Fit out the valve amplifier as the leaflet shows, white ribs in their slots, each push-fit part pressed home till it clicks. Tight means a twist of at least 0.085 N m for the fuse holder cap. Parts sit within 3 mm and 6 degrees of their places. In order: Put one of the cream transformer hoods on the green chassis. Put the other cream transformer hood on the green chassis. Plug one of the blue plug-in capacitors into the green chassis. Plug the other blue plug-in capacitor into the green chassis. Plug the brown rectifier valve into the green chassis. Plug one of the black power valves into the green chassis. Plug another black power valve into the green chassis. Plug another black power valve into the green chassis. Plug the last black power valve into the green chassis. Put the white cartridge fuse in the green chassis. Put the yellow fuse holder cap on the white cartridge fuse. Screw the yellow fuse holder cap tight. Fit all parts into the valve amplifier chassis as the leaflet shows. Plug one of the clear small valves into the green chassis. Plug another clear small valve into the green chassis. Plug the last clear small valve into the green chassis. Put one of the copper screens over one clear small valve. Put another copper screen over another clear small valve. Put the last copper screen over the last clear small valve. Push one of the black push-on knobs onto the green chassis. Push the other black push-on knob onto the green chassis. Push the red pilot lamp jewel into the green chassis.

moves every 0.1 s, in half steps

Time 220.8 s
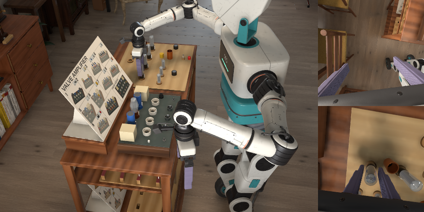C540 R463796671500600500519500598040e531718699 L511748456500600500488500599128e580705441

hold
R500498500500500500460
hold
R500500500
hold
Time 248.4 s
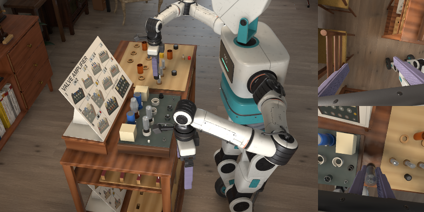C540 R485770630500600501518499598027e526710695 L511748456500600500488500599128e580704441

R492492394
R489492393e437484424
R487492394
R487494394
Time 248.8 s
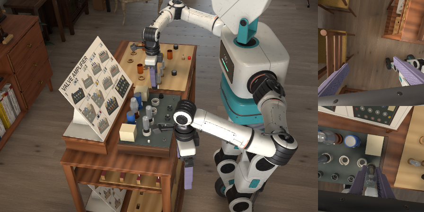C540 R483769610500600501518499598027e511707678 L511748456500600500488500599128e580705441

R487500397
R487510402
R490524416
R493534437
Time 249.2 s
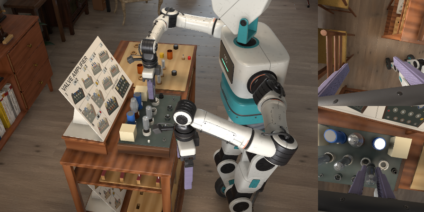C540 R480772587500600501518499598027e503708660 L511748456500600500488500599128e580705441

R495532465e491512472
R498526487e497508492
R498516497e500502500
hold
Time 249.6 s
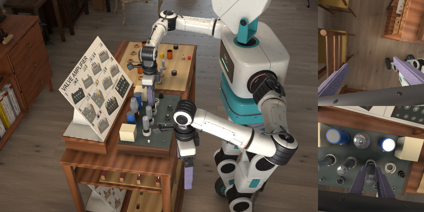C540 R479777584500600500518500598027e501710656 L511748456500600500488500599128e580704441

hold
hold
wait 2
R500508500
R500516500
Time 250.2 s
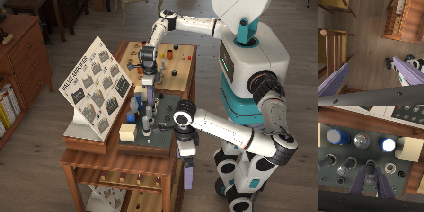C540 R479777584500600500518500598027e501710656 L511748456500600500488500599128e580705441

R500520500
R502522499
R503522500
R500520500
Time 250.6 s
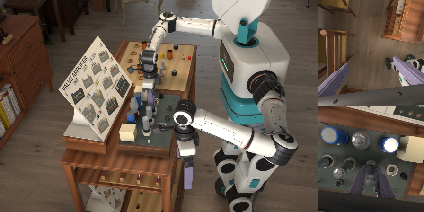C540 R479782584500600500518500598027e501712656 L511748456500600500488500599128e580705441

R500518500
R500522500
R500528500
R498530501
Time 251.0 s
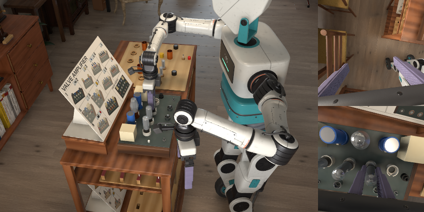C540 R480783584499600500518500598027e501713656 L511748457500600500488500599128e580704441

hold
R500524500
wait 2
R500514500
R500506500
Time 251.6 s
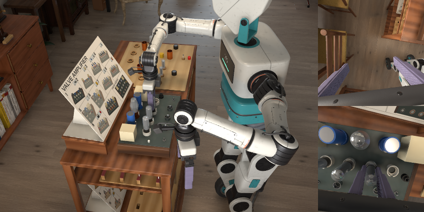C540 R479783584500600500518500598027e501714656 L511748457500600500488500599128e580705441

R500500500
R500496500
R500494500
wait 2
R500496500500500500511
R500498500
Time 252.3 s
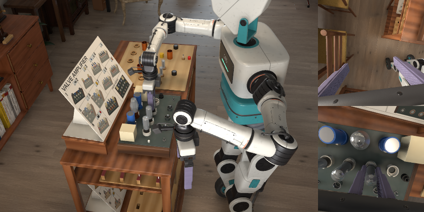C540 R479783584500600500518500598027e501714656 L511748456500600500488500599128e580705441

hold
hold
hold
R500502500
hold
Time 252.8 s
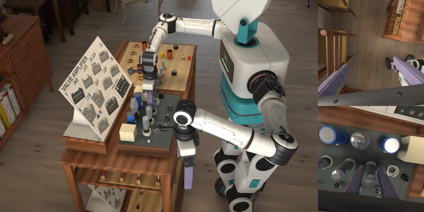C540 R479783584500600500518500598038e501714656 L511748456500600500488500599128e580704441

hold
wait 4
R501500502
hold
hold
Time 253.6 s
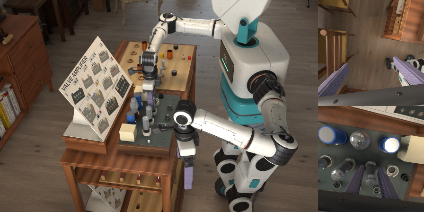C540 R479783584500600500518500598038e501714656 L511748456500600500488500599128e580705441

hold
R500480500
R500456500
R500428500
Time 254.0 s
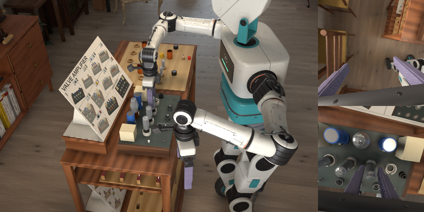C540 R480777584500600500518500598038e501712656 L511748456500600500488500599128e580705441

R500410503e504452499
R501402512e508446504
R499404527
R498420553
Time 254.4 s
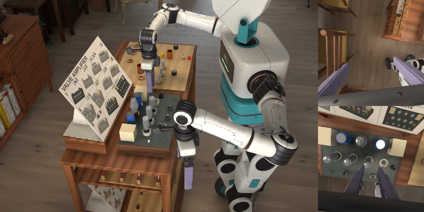C540 R479756588499600500518500598038e503701658 L511748456500600500488500599128e580704441

R497442576
R498470594
R499492603
R498506606e542512581
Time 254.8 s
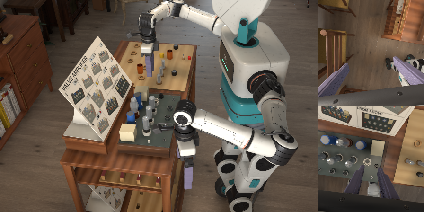C540 R479751609499600499518501598038e509701673 L511748456500600500488500599128e580704441

R498514606e547514577
R497518604e550516572
R496520606502500499503
R497520607
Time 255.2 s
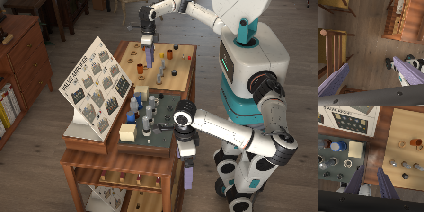C540 R478755632500600500518501598038e520704689 L511748456500600500488500599128e580705441

R498520606
R498520606
R496520606
R497520604
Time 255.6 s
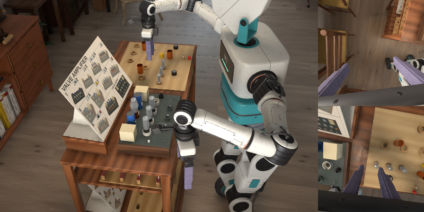C540 R478759655500600499518501598041e533709700 L511748456500600500488500599128e580705441

R497518604
R498518606e548506527
R498520606
R496520606
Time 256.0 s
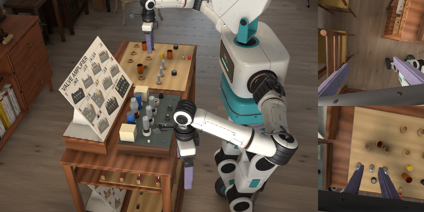C540 R478763678500600499518501598041e544711707 L511748456500600500488500599128e580704441

R496520606
R497518604
R498518606
R498518606
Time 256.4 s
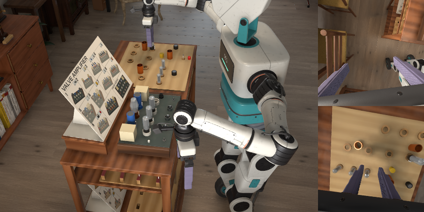C540 R477767701500600499518501598041e550713709 L511748456500600500488500599128e580704441

R497520607
R497520604
R497518604
R496518603
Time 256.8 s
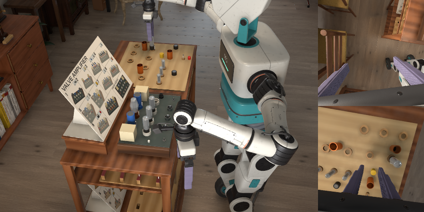C540 R477771724500600499518501598041e550714709 L511748456500600500488500599128e580704441

R495520601
R497518590e464494484
R495516574e459492483
R494514548
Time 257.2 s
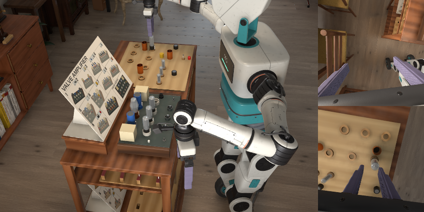C540 R477775742500600499518501598041e542713706 L511748456500600500488500599128e580704441

R496516525
R498510511
hold
hold
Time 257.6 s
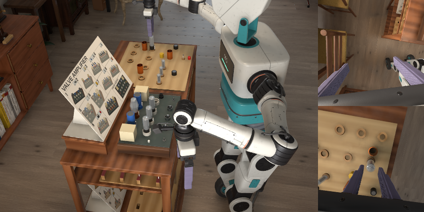C540 R476777745500600500518500598041e540714705 L511748456500600500488500599128e580704441

hold
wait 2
R497500500
hold
hold
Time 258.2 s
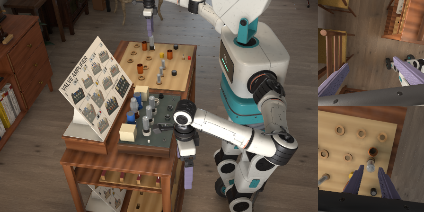C540 R476777745500600500518500598041e540714705 L511748456500600500488500599128e580704441

hold
R502526499
R502550499
R500556500
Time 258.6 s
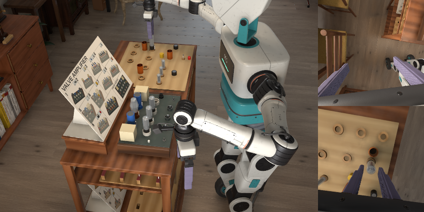C540 R476782744500600500518500598041e540716705 L511748456500600500488500599128e580704441

R500550500500502500500
R500546500
R500540500
R500530500
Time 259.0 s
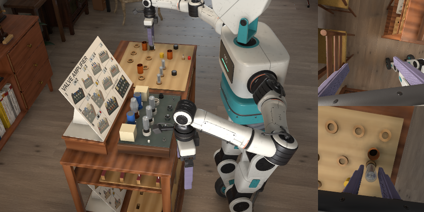C540 R476793744500600500519500598041e540719705 L511748456500600500488500599128e580704441

R500522500
R500512500
hold
hold
R500500500500500500460
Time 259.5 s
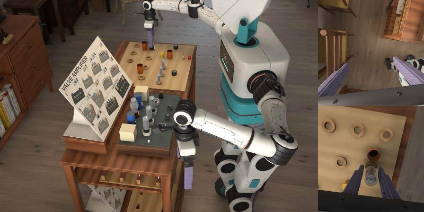C540 R476796744500600500519500598041e539720705 L511748456500600500488500599128e580704441

hold
hold
hold
hold
hold
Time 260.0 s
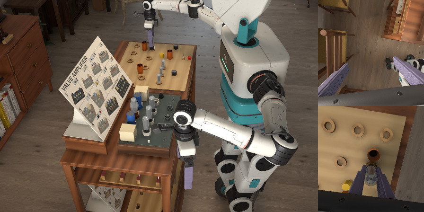C540 R476796745500600500519500598027e539720705 L511748456500600500488500599128e580704441

R500480497
R500460493
R502452472
R504454446
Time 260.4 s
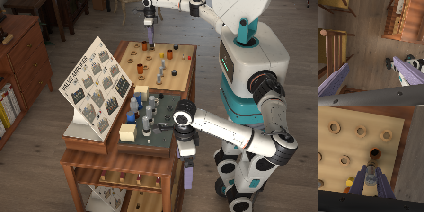C540 R476790743500600500519500598027e543718706 L511748456500600500488500599128e580704441

R503466420
R505476402
R506486393
R506488393
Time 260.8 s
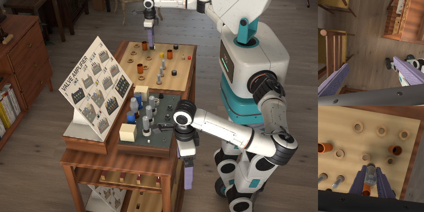C540 R477783725500600501519499598027e551716710 L511748456500600500488500599128e580704441

R505490392
R505490392
R505490392e493494500
R505490392e487492495
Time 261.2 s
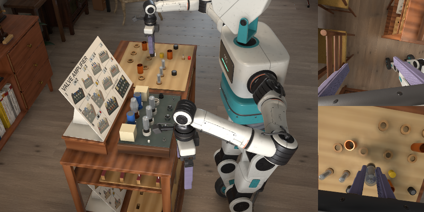C540 R478781699500600501519499598027e552716710 L511748456500600500488500599128e580704441

R504490390e478494493 Le500506500
R505490392
R504488394
R506490393
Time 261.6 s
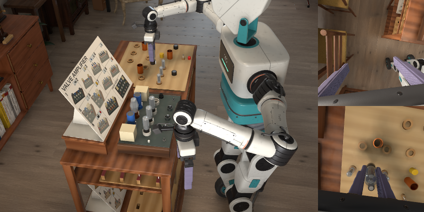C540 R479778676500600501519499598027e547715708 L511748456500600500488500599128e580705441

R506490393
R503488393
R503488393e447490469
R506490393e443488464
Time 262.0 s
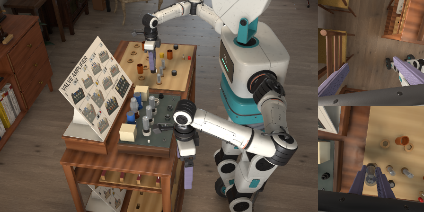C540 R480776652500600501519499598027e535714702 L511748456500600500488500599128e580705441

R506490393e443490460
R504490394
R504488394
R506488393
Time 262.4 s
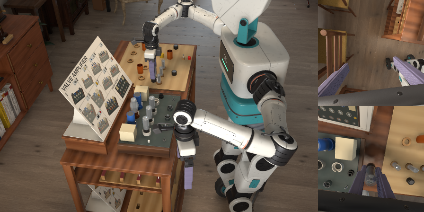C540 R481774629500600501519499598027e522712692 L511748456500600500488500599128e580705441

R504490394
R504492397
R503502410e458494439
R504512429e469496449
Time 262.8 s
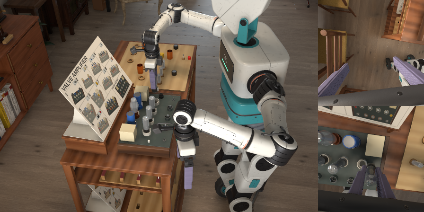C540 R482773607500600501519499598027e510711676 L511748456500600500488500599128e580704441

R502520457
R500522478
R500512493
R502504499
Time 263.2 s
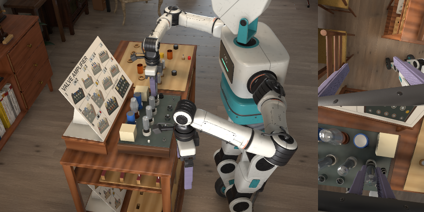C540 R483777601500600500519500598027e507712672 L511748456500600500488500599128e580705441

hold
hold
R500508500
R500516500
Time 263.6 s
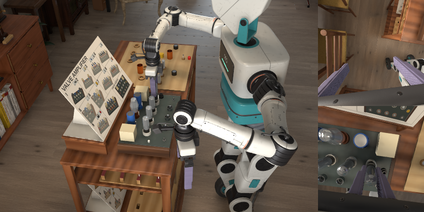C540 R483778601500600500519500598027e507713672 L511748456500600500488500599128e580705441

R500522500
R500522500
R500520500
R500518500
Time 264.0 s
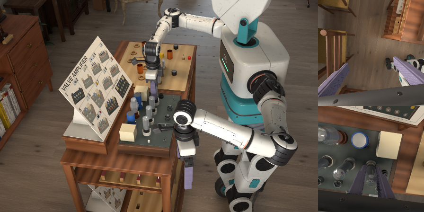C540 R483782601500600500519500598027e507715672 L511748456500600500488500599128e580705441

R500518500
R500522500
R500528500
R500530500
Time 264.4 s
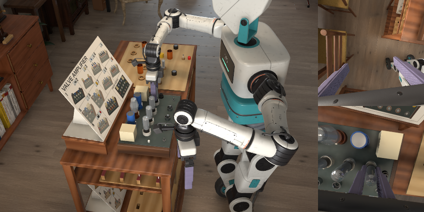C540 R483784601500600500519500598027e507716672 L511748456500600500488500599128e580705441

R500524500
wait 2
R500514500
R500506500
R500500500
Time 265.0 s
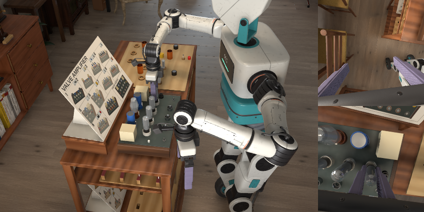C540 R483784601500600500519500598027e507716672 L511748456500600500488500599128e580705441

R500496500
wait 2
R499498498500500500511
hold
R500500500
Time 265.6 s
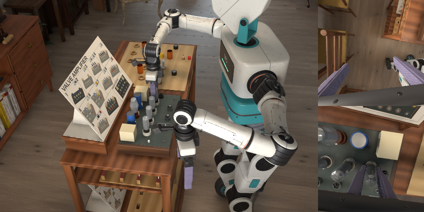C540 R483783601500600500519500598038e507716672 L511748456500600500488500599128e580705441

hold
hold
R500500500
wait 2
R500480500
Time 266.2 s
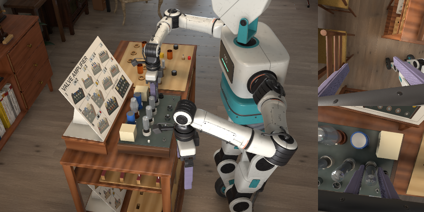C540 R483783601500600500519500598038e507716672 L511748456500600500488500599128e580705441

R500456500
R500430500e500462497
R501412502
R502402506
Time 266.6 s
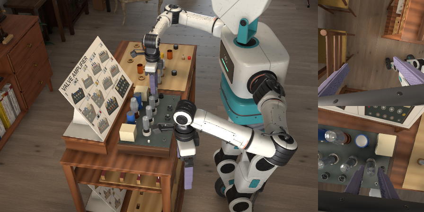C540 R483769601500600500519500598038e508709672 L511748456500600500488500599128e580705441

R505400514
R511408529
R518424546
R523454567
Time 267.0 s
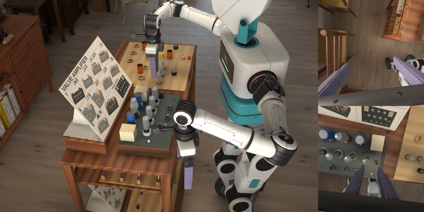C540 R485750607500600500519500598038e511701675 L511748456500600500488500599128e580705441

R528484583e546496566
R531510590
R531528593500500500480
R532540592
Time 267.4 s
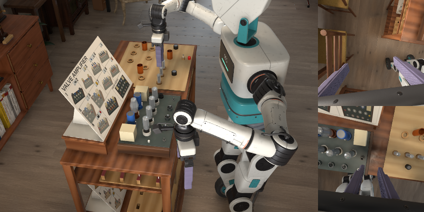C540 R491749624499600500519501598038e523704691 L511748456500600500488500599128e580705441

R532542592
R532544592
R532542592
R532542592
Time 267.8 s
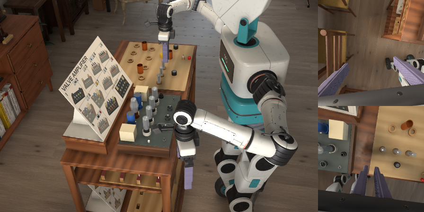C540 R499760646499600499519501598018e541711706 L511748456500600500488500599128e580705441

R531542590
R531542590502500499500
R532542592
R532542592
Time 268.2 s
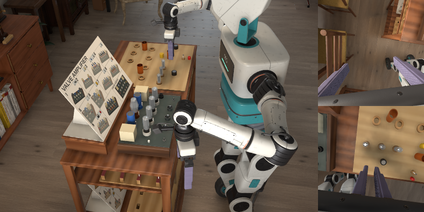C540 R506769666500600499519501598018e563715713 L511748456500600500488500599128e580705441

R532542592
R532542592e584508505
R532542592e578508499
R530542591e570506495 Le497502500
